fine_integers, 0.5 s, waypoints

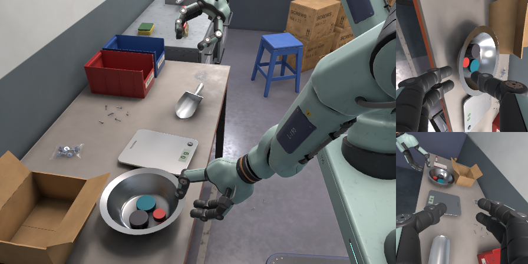R 589 -453 299, 48 75 -45, 87 -33 37, 58, tips 0 -41 176, 15 39 178, -15 39 178. L 553 26 90, 67 -12 -73, 72 -15 68, 33, tips 0 29 177, 15 -27 178, -15 -27 178. Camera 503 532 707, 5 -78 -62, -100 -7 0
58873,-45275,29924,-18533,-16032,-14393,5796,0,-4097,17639,1517,3949,17777,-1517,3949,17777,55292,2645,9021,19322,15840,6306,3310,0,2857,17677,1517,-2704,17828,-1517,-2703,17828

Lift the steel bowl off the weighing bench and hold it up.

58861,-45253,29950,-18524,-16034,-14394,5842,0,-4129,17643,1517,3986,17781,-1517,3986,17781,55423,2438,8818,19023,15968,6311,3324,0,2834,17708,1517,-2716,17846,-1517,-2715,17846
